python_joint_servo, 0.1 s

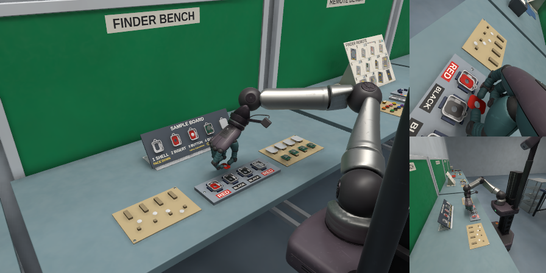R joints 57 68 94 105 -40 61 -49, 457 104 55, 1 1 -100, 0 100 1, 9, tips 18 30 107, 18 63 108, 6 44 66, -10 42 58, -22 41 53. Torso joints 525. Base. Camera -222 682 625, 72 -53 -46, -60 -80 -1
arm.servo_j([0.994, 1.183, 1.646, 1.829, -0.704, 1.071, -0.863])
arm.gripper.move(0.009)
arm.move_thumb(0.018, 0.030, 0.107)
arm.move_index(0.018, 0.063, 0.108)
arm.move_middle(0.006, 0.044, 0.066)
arm.move_ring(-0.010, 0.042, 0.058)
arm.move_little(-0.022, 0.041, 0.053)
torso.move(0.525)
base.move(0.000, 0.000, 0.000)

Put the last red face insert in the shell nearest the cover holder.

arm.servo_j([1.173, 1.232, 1.675, 1.833, -0.694, 1.188, -0.990])
arm.gripper.move(0.000)
arm.move_thumb(0.017, 0.033, 0.104)
arm.move_index(0.018, 0.058, 0.106)
arm.move_little(-0.021, 0.041, 0.053)
